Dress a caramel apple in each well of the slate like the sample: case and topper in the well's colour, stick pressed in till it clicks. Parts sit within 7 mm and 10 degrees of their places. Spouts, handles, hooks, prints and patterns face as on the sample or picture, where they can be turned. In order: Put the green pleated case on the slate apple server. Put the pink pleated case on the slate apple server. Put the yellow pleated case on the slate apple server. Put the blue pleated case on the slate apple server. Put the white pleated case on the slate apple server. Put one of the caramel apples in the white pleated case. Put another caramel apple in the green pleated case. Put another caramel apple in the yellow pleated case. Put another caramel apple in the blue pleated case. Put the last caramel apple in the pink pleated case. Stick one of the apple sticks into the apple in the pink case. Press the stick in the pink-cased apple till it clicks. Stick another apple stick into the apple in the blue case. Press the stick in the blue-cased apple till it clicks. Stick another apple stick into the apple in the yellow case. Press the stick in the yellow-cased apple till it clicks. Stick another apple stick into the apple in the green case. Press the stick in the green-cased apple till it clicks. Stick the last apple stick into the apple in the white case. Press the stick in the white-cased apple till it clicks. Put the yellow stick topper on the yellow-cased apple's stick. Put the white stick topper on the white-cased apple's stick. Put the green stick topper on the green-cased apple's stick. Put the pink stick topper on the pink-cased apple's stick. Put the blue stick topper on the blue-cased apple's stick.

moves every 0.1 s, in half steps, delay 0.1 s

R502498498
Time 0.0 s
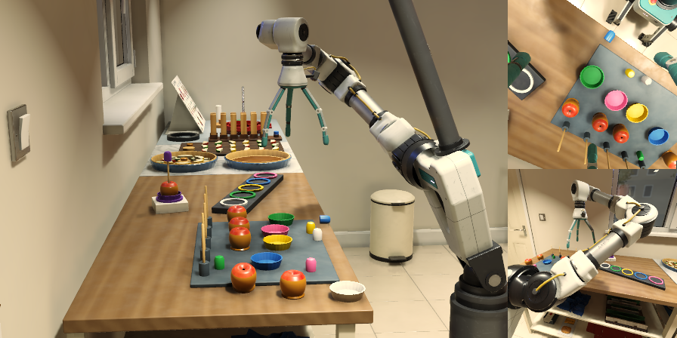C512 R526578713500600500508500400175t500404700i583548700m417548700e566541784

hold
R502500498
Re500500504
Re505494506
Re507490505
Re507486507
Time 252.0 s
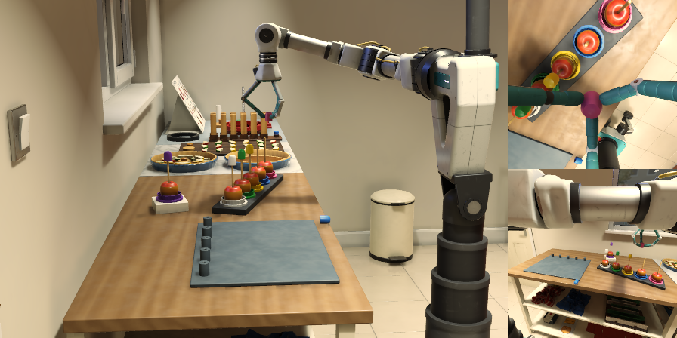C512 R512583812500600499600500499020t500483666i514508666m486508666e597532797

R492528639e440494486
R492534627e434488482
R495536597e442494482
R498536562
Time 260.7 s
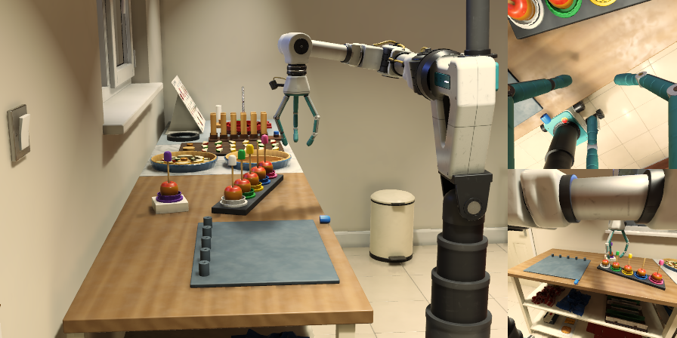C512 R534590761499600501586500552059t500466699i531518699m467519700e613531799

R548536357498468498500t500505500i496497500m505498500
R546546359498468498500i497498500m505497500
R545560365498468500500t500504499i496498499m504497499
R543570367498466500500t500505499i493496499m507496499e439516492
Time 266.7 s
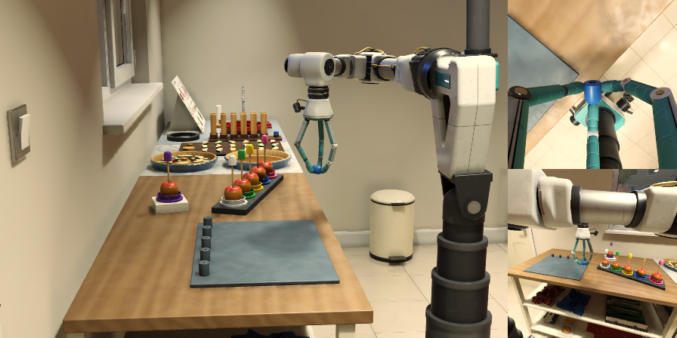C512 R544600726499600499599501516024t500482699i517510700m485510699e597535797

R483450550497550508500
R485454550496546518500
R487458550494544525500
R489462549495544527500e604484512
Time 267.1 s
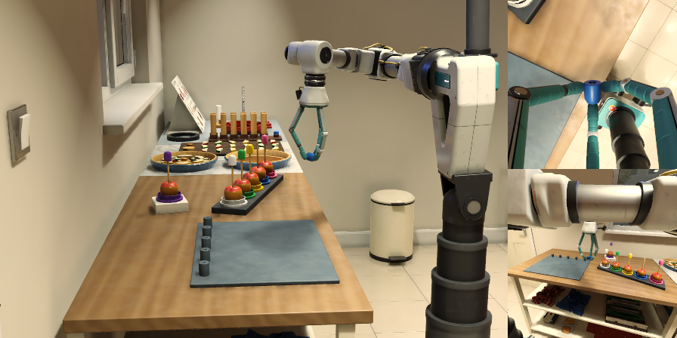C512 R541593734492600498599507490024t500482699i517510700m485510699e607532799

R487464550493544529500e603490508
R485468552491544529500
R485470554489542529500
R485474554487542527500
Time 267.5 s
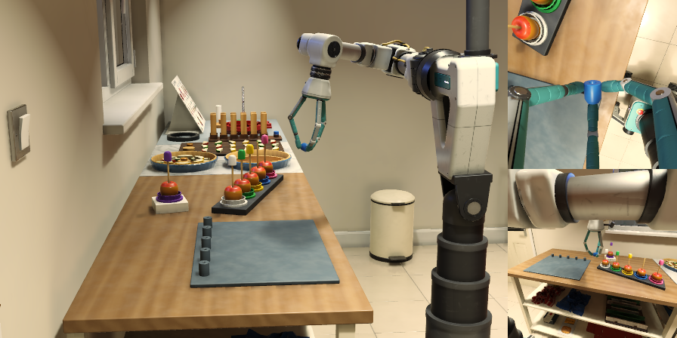C512 R537588742477597497592521467024t500482699i517510700m485510699e622530799

R485478556485542528500
R483480556483542528500
R484484558481540530500
R484486558481540528500i493495498m502497500e601506480
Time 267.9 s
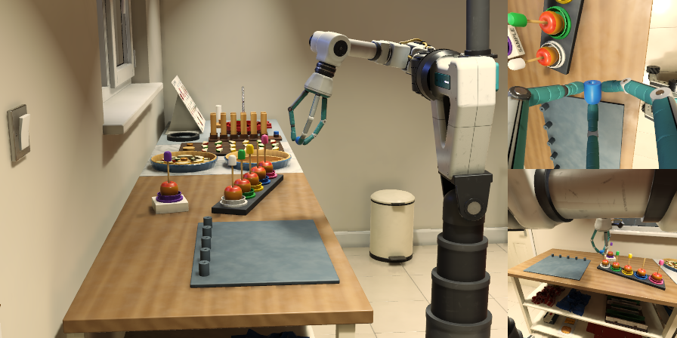C512 R533585751462592495578530445024t500482699i517510700m485510699e637529798

R482490558479538528500e592510477
R482492558477538528500e584514474
R482496560475538529500
R482498560475538529500m504499499
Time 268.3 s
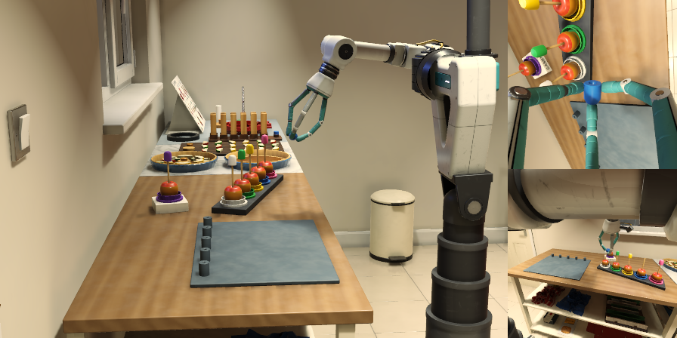C512 R529583760447585494560532427025t500482699i516510700m483509699e650531794

R482500558472536527500
R482500558470534527500
R482502560469534527500
R482502560469532527500e546532475
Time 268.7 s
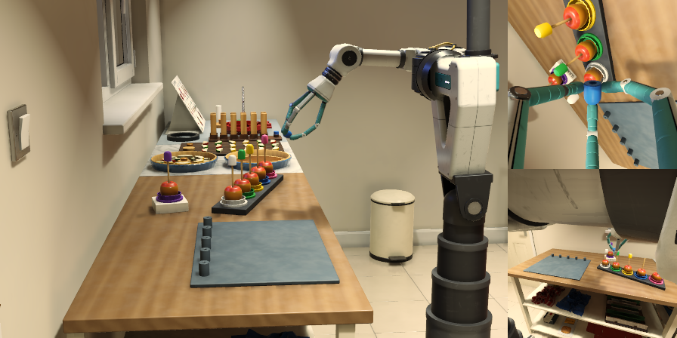C512 R525583770435575492541526413025t500482699i516510700m484510699e660533791

R480502560469532527500e540536480
R480502558467530527500e534538481
R480502558467530527500e530546483
R480504558464528526500
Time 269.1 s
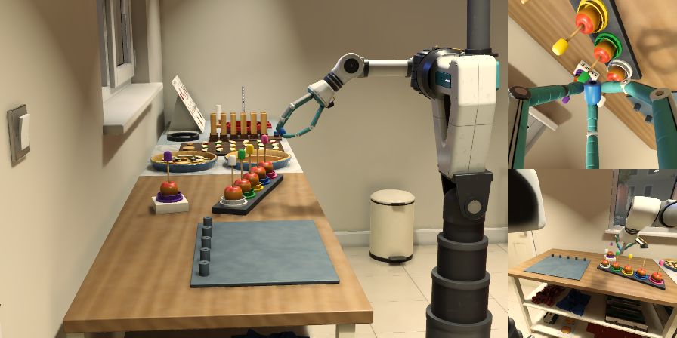C512 R521583779423564492522514404025t500482699i516510700m484510699e666538788

R480504558462526526500
R478502558460524526500
R478504558460524526500
R478504558460524526500
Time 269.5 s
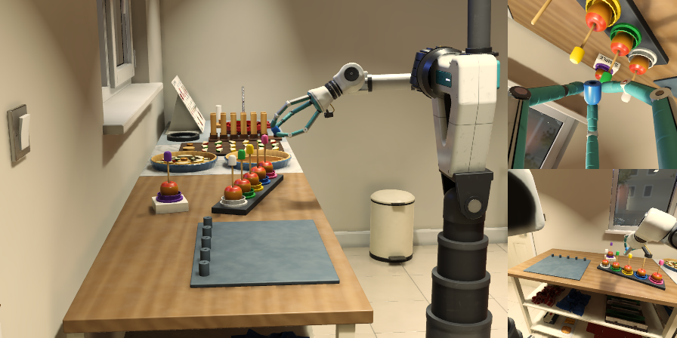C512 R517583789414551490508495400025t500482699i516510700m484510699e668547785

R478504558460520526500
R478506558458518526500e484612477
R478508558458516526500
R478510558456516526500
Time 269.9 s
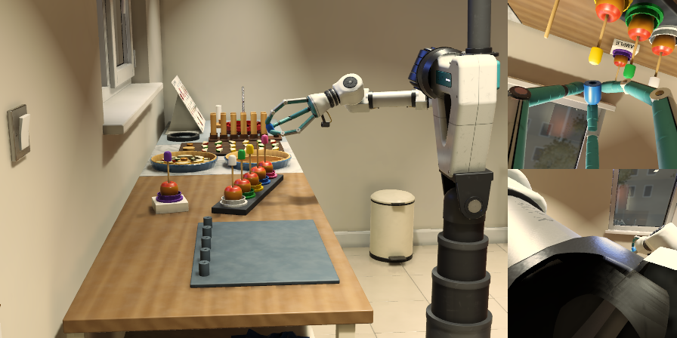C512 R513583799407536490500474404025t500482699i516510700m484510699e667561782

R476512561461514528500
R474518567465512532500i495494498
R469524575475506537500
R465532578484504540500
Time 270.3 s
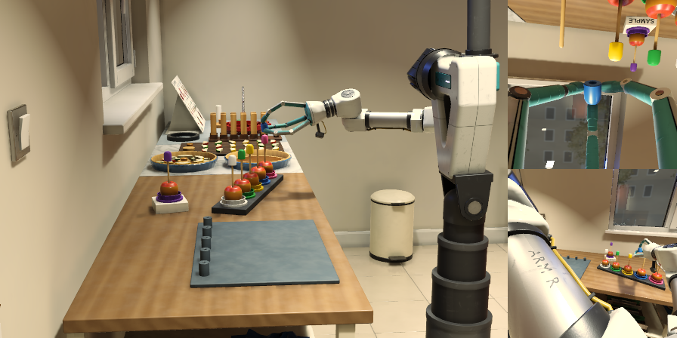C512 R509585809402519490500455411025t500482699i516510700m484510699e660580777

R472534561492502537500
R480534540495502531500
R490522517
hold
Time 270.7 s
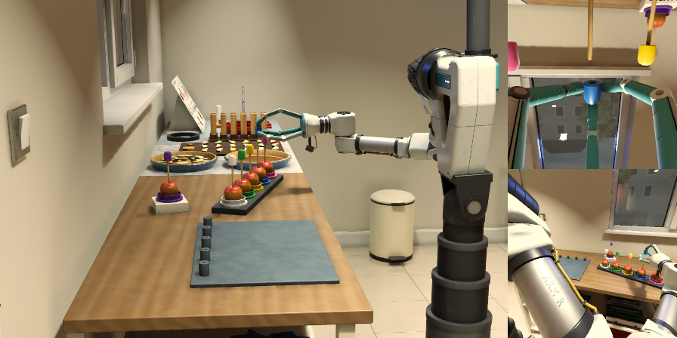C512 R505589818400501490508452413025t500482699i516510700m484510699e648597769

R498502500
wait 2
R502498498
R502498498502500500500
R502504498506500501500
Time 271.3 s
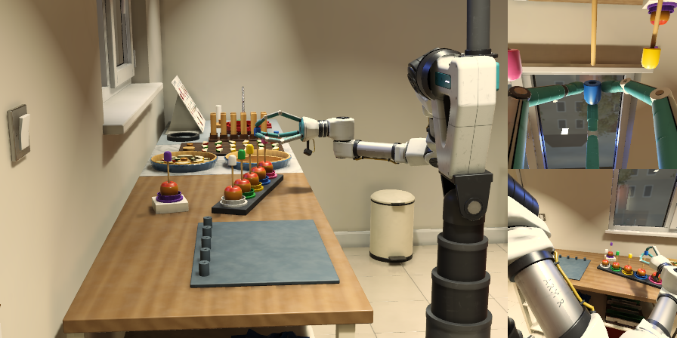C512 R504590818400500491508452413025t500482699i516510700m484510699e647598769

R502510498510500501500e496500502
R502522496512500501500e498496504
R502530496e501494506
R502534496506500499500e498496504
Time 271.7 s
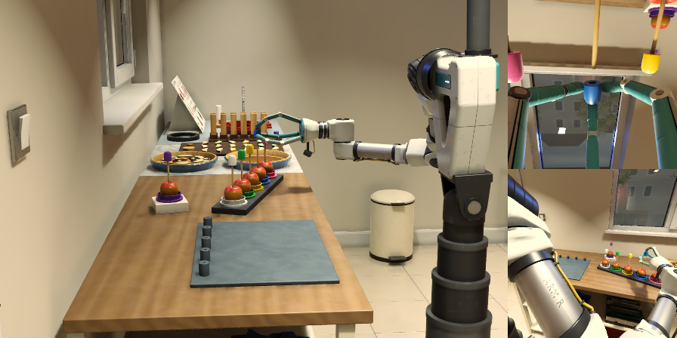C512 R504592818400500491508456410025t500482699i516510700m484510699e648598769

R502532498504500500500e496500502
R502530498e492504499
R502532498e489510495
R502532498
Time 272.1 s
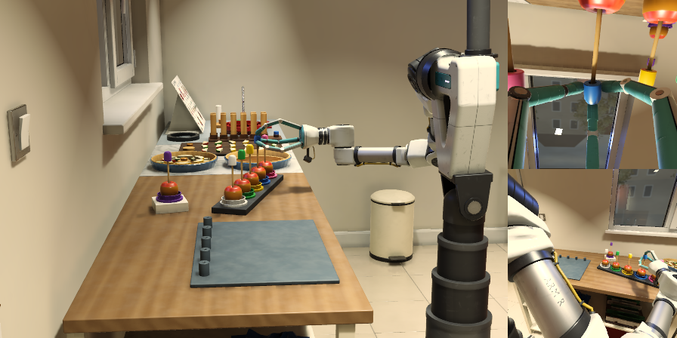C512 R504597818400500490509458410025t500482699i516510700m484510699e648598768

R502536498
R502528498
Rt500504499i495493498m506498498
hold
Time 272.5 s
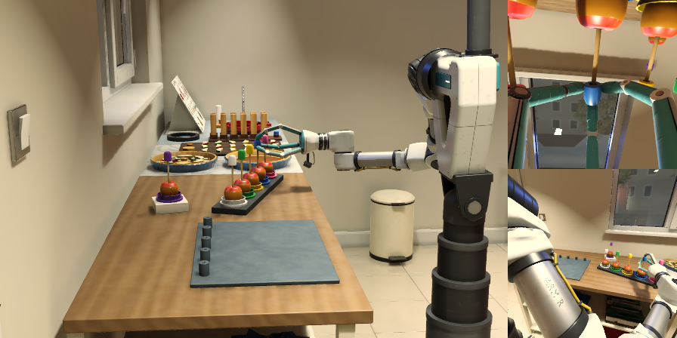C512 R504601818400500491509458409026t500482699i515511700m481511700e647600767

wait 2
R500502498
R500498498t500503499i498494499m507497498
Rt500501500i499498500m502499500
R502498498t500499500i501500500m499500500
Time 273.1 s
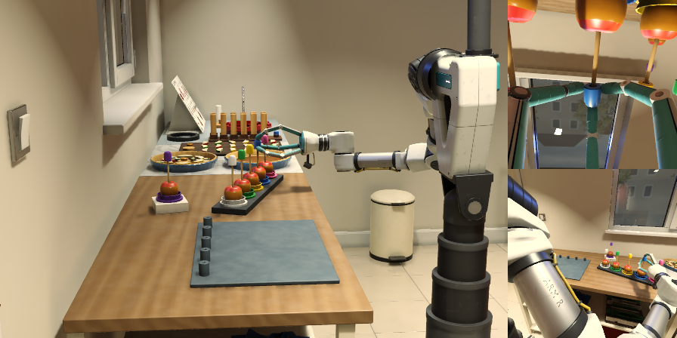C512 R504602818400500491509458409027t500482699i514511700m480511700e647600767

Rt500499500i501501500m499501500
Rt500498500i502501500m499501500
Rt500498500i502501500m499501500
Rt500494500i506503500m496503500
Rt500493500i508502500m495503500
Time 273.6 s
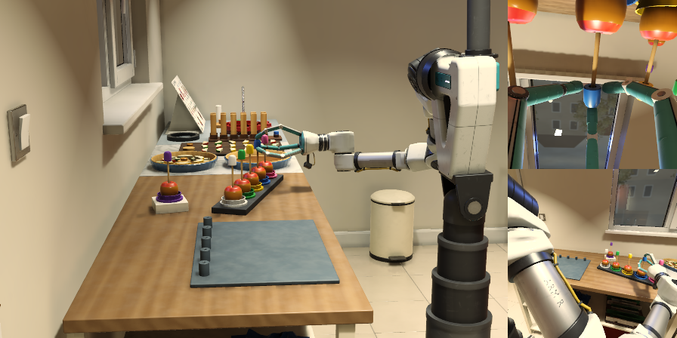C512 R504602818400500491508458410035t500477700i518514700m477513700e647600767

Rm497502499
Rm501500499
R502494498t500499500
R506482497m501499500
R512466499
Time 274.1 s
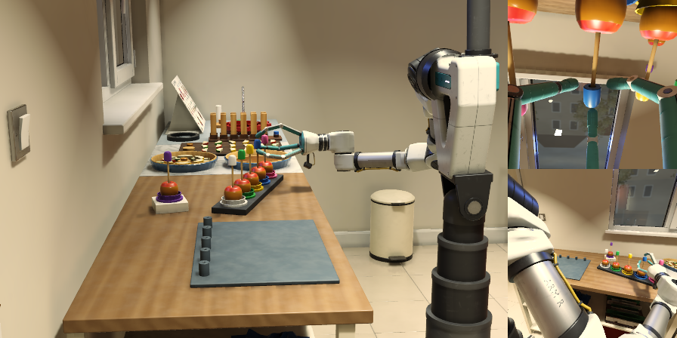C512 R504602818400500491508458410044t500472700i524515700m475515700e647600767

R522438500
R530414499
R534392501
R534380499
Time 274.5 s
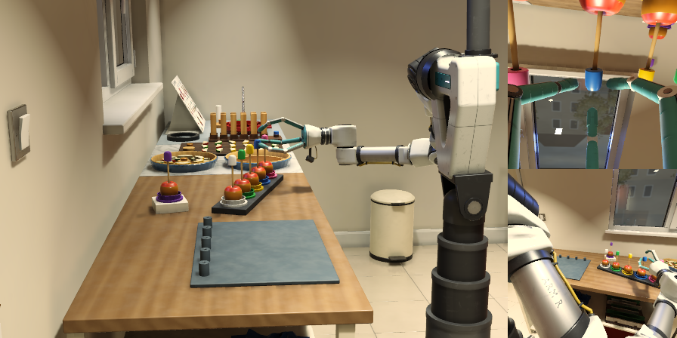C512 R508593818400501491508458410044t500472700i524515700m475514700e653594770

R532378499e535444529
R530386499
R524406500
R518430498
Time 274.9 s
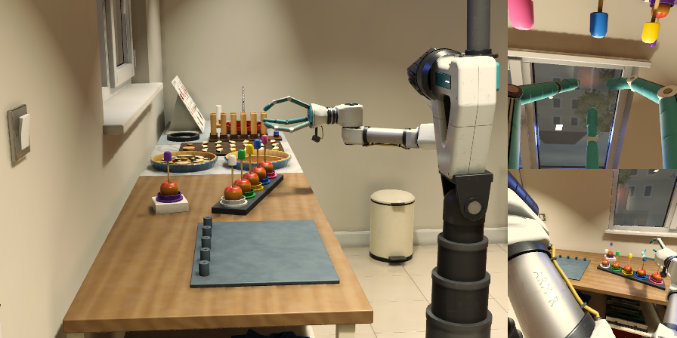C512 R512575819400501491508458409044t500472700i524515700m475514700e659585774

R512456499
hold
hold
R502494498
